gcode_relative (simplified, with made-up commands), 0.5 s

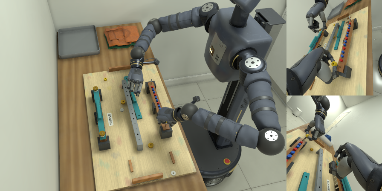R 541 69 174, 27 49 -83, 10 84 53, 8, tips 18 30 106, 18 64 107, 6 44 74, -10 40 66, -22 39 60. L 429 213 112, 2 -5 -100, -63 77 -5, 5, tips 18 -33 106, 18 -60 108, 7 -45 63, -10 -43 56, -22 -42 51. Base. Camera 721 911 1143, -16 -65 -75, -97 23 1

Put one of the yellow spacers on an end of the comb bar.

T1 G91 G1 X0.0 Y0.0 Z0.0 A0.0 B0.0 C0.0 S8.7
T2 G91 G1 X0.0 Y0.3 Z-7.9 A0.0 B0.0 C0.0 S0.0
